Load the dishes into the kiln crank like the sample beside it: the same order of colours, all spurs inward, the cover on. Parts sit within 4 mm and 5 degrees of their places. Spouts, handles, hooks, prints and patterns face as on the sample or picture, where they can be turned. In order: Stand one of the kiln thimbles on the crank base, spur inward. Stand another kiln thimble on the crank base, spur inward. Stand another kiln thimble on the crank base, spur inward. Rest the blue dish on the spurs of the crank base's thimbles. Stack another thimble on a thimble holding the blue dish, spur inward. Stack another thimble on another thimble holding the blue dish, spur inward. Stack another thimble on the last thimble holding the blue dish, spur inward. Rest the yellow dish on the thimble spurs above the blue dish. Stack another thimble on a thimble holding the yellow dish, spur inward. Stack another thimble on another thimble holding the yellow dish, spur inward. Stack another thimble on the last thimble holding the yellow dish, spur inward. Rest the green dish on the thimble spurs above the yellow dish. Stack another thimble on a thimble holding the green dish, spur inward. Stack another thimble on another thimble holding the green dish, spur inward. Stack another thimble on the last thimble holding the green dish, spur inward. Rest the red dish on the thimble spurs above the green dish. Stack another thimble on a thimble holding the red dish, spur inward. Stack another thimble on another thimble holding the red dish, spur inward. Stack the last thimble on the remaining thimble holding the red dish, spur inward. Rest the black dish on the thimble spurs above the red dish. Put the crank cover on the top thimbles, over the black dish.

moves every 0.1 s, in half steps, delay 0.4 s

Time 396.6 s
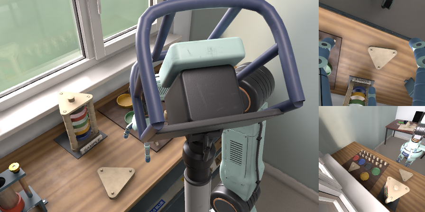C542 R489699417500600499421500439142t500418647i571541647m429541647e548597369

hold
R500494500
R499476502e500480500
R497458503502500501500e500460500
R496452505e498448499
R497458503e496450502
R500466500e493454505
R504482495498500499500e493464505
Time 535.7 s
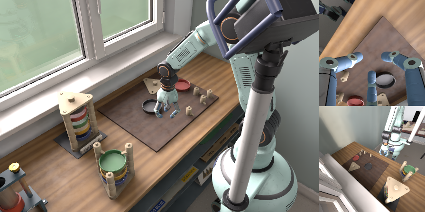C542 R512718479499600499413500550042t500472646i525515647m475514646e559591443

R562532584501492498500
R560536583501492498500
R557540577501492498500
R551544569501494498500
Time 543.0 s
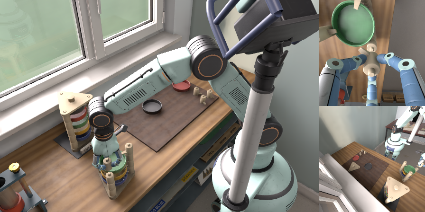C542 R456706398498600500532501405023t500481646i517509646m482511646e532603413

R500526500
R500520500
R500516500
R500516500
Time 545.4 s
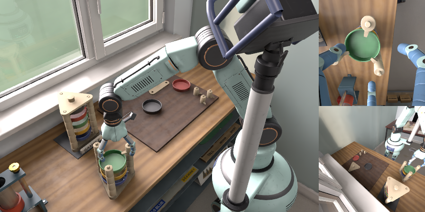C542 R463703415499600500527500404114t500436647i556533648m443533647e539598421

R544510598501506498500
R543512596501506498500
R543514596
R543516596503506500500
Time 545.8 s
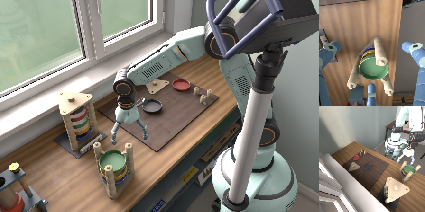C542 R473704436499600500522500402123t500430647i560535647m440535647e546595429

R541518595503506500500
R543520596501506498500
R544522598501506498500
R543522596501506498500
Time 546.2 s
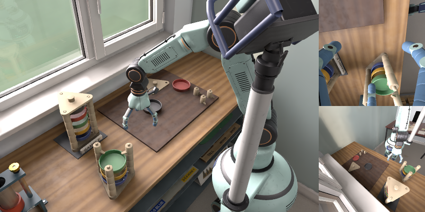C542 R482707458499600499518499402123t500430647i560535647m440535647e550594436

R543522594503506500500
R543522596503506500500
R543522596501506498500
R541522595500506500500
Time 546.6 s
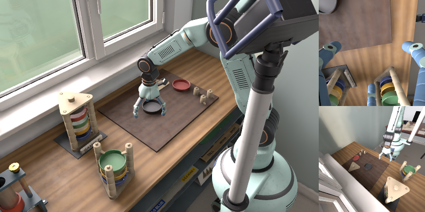C542 R492711479499600499513499401123t500430647i560535647m440535647e551595445

R543522594500506500500
R546522596503506500500
R544522595503506500500
R543522596501506498500
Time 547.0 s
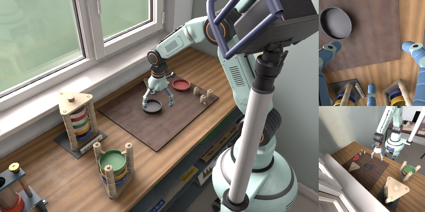C542 R501716500500600500509500400123t500430647i560535647m440535647e552599455

R541522595501504498500
R543522594503504500500
R543522594503506500500
R543522594500506500500
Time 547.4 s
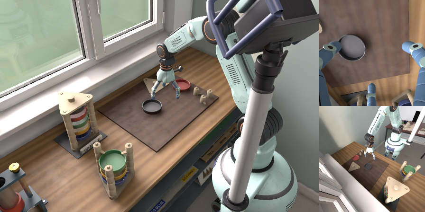C542 R511721521499600499504499400123t500430647i560535647m440535647e553605467

R543522596500506500500
R541522595503506500500
R543522594503506500500
R544526592501506498500
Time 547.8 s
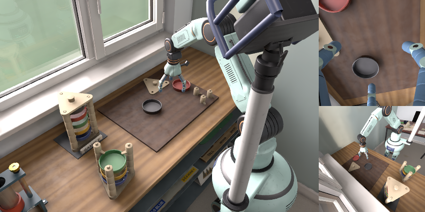C542 R520726542500600500501500400123t500430647i560535647m440535647e555614480

R540532588501506498500
R533536577
R523534552502502501500
R513530528
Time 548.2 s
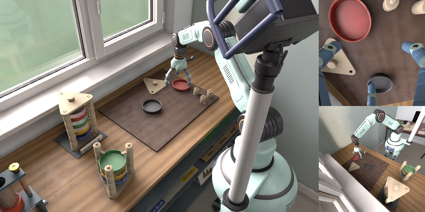C542 R530730563500600499496499400123t500430647i560535647m440535647e559628493

R504518511
hold
hold
hold
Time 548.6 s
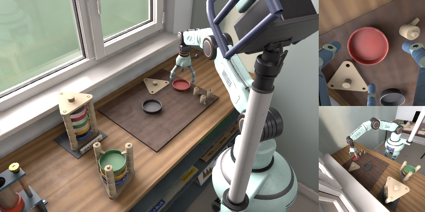C542 R537737579500600499493499400123t500430647i560535647m440535647e562645503

R497516500
R493534502
R495550503501500498500
R497558500t500507500i496498500m504498500
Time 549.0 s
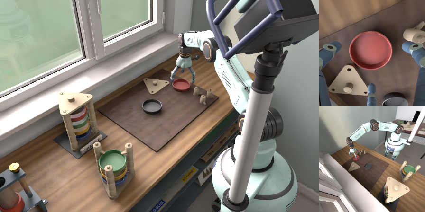C542 R538740581500600500493500400123t500430647i560535647m440535647e563648504

R498546499
R500532500t500505500i496497500m504498500
R500516500i496497500m504497500
R500506500i495497500m504497500
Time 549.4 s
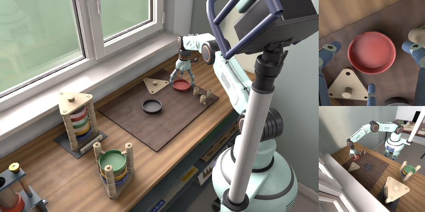C542 R537747582500600500493500400123t500430647i560535647m440535647e562652505

Rt500501500i495498500m504497500
Rt500502500i495498500m505498500
Rt500503500i495497500m505498500
Rt500504500i500500501m501500500
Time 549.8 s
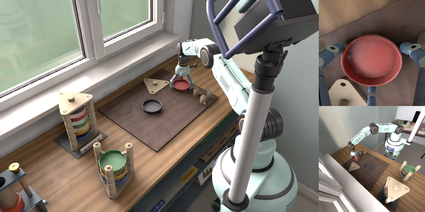C542 R537754582500600500493500400112t500436647i555532647m444532647e561657506

Rt500502500
Rt500503500i493497500m506497500
Rt500506500i487493499m512493500
Rt500510500i483491499m516490500
R500496500i485492499m516492500
R500480500
R500458500
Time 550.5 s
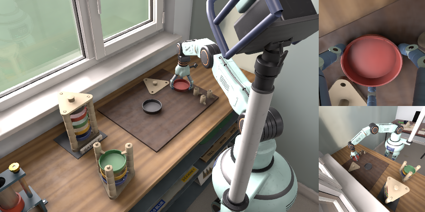C542 R537754581500600500493500400105t500439647i552530647m448530646e561657506

R497436495
R493422483
R481424462
R471432440
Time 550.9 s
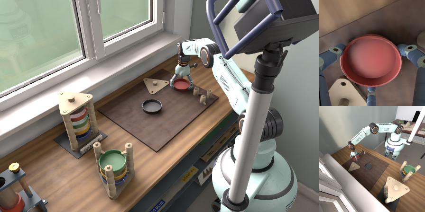C542 R537753581500600500493500400102t500440647i550529646m449529646e561656505

R461448423
R456460413
R455470409
R455474409
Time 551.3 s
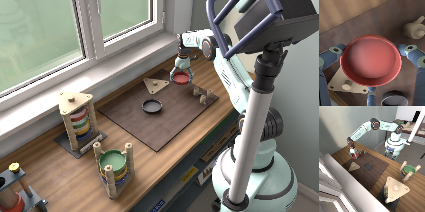C542 R535737577500600501493501400102t500440647i550529646m449529646e561642501

R454476407499498502500
R454476407
R455476409
R455478409498498499500
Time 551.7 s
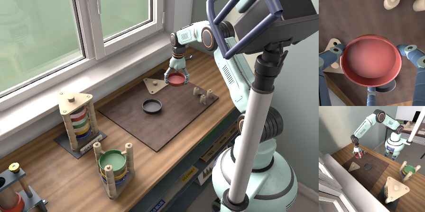C542 R526728559500600501493501400102t500440647i550529646m449529646e557624489

R453478408
R454476407
R453476408
R453476408
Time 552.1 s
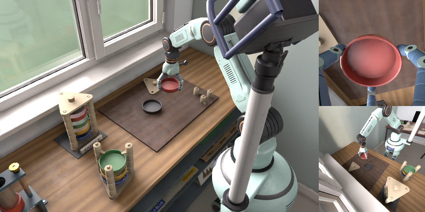C542 R516723539500600501494501400102t500440647i550529646m449529646e553612477

R454476407
R454476407
R453476408499498502500
R453476408
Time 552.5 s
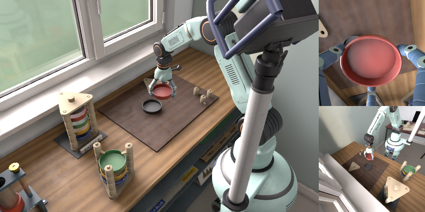C542 R505718518500600501495501400102t500440647i550529646m449529646e551605465

R455478409
R455478409
R454476407
R454476407497498500500
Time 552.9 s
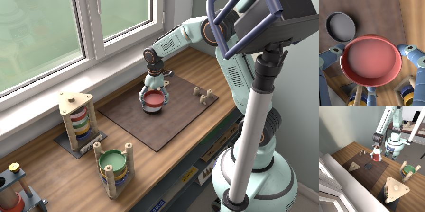C542 R495713498500600501495501400102t500440647i550529646m449529646e550599453

R455480409
R453480408
R455482409
R453484405
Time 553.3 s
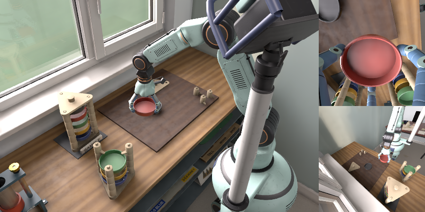C542 R485708477500600501495501400102t500440647i550529646m449529646e548596444

R451488404500498500500
R453490408
R453492405
R453494405
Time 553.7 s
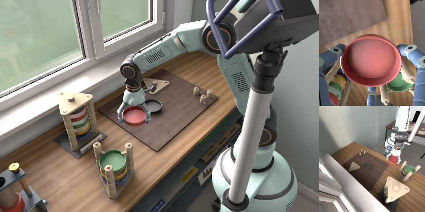C542 R475704457500600501496501400102t500440647i550529646m449529646e546596436

R456498411
R461502420
R472510441
R482514463
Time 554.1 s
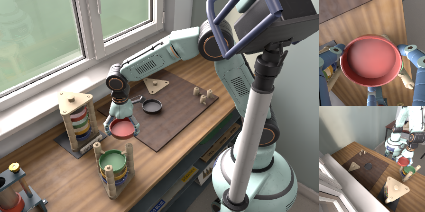C542 R465702436501600502497502400102t500440647i550529646m449529646e540598428

R490510484
R498502496
R500498500499498502500
hold
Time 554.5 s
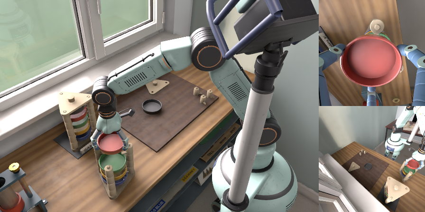C542 R456702419501600502497502400102t500440647i550529646m449529646e534602422

hold
R503514497
R504528495
R503538497
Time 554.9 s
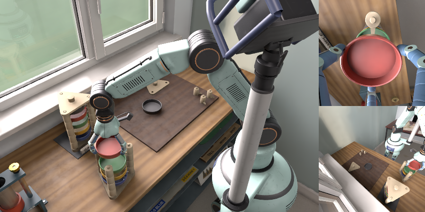C542 R455703417500600501498501400102t500440647i550529646m449529646e533603421

R503540500
R500534500
R500528500
R500520500
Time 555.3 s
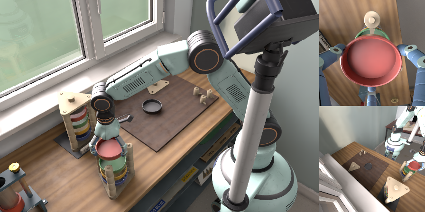C542 R456707416500600501498501400102t500440647i550529646m449529646e532603421

R502516501
R500510500
R500502500m516494500
hold
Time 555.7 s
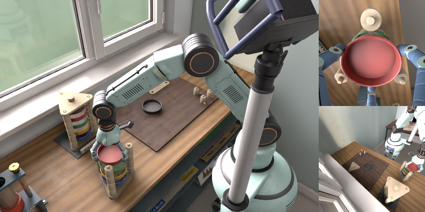C542 R456714416500600501498501400102t500440647i550529646m449529646e529606420

hold
R500500500t500507500i489494500m512495500
Rt500502500i496498500m504498500
Rt500499500i501501500m499500500
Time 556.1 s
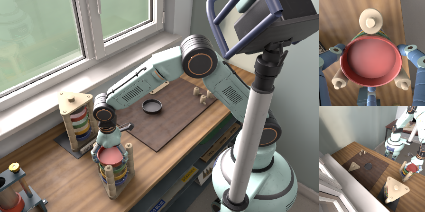C542 R456717416500600501498501400102t500440647i550529646m449529646e528607420

Rt500497500i502502500m497501500
Rt500495500i504502500m496502500
Rt500490500i510506500m491505500
Rt500493500i508505500m493504500
Rt500497500i505503500
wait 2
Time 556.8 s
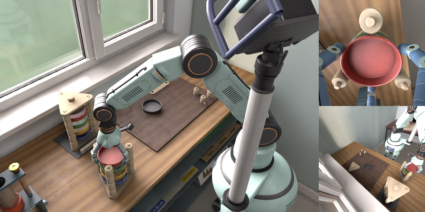C542 R456717416500600501498501400111t500435647i554531646m446531647e528607421

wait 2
R500498500
R500480500
R502458501
R509446511500502500500
R520446523500504500500t500507500i495497500m505497500
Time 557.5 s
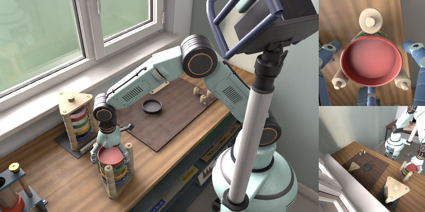C542 R456717416500600501498501400123t500430647i561535647m440534647e528607420

R540458546500510500500t500513500i489494500m511494500
R557474569500516500500m511494500
R567490581500518497500t500507500i489494500m511494500
R570502583500518497500t500503500i489494500m511494500
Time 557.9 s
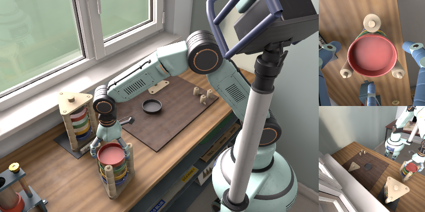C542 R457707418500600501497501400123t500431647i560535647m440534647e532603421

R569510582500520500500t500503500i490494500m511494500
R570514583500520500500t500506500i490494500m511494500
R570516583501520498500t500508500i490494500m510494500
R570516583501520498500t500509500i490494500m510494500
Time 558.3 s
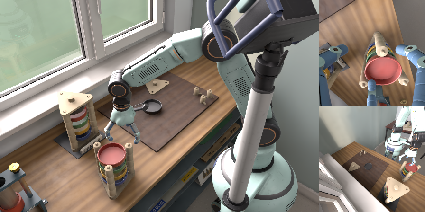C542 R470703433500600500485500401095t500443647i548528647m453527647e542596426

R570518583501520498500t500511500i490494500m510494500
R570522583501520498500t500512500i490494500m506497500
R569524582501520498500t500512500i496497500m504498500
R569524582501520498500t500512500i496498500m503498500
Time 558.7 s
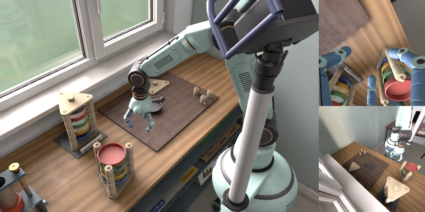C542 R484706449500600500472500404075t500449647i537522647m464521647e552592433

R570524583501520498500t500502499i496498499m505497499
R569524582501518498500t500504498i490495497m510494497
R570524583503520500500t500502500i499499500m501499500
R569524582503520500500t500506500i496498499m503498499
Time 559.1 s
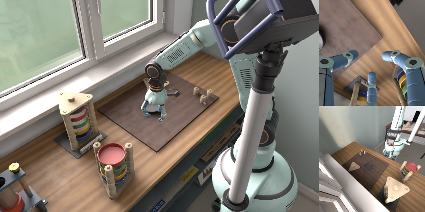C542 R501711469500600500456500410049t500465647i527515647m473516647e557591438

R570524583501520498500t500501501i504502501m496502501
R569524582501520498500t500501501m497502501
R569526582501520498500i504502501
R569524582501520498500
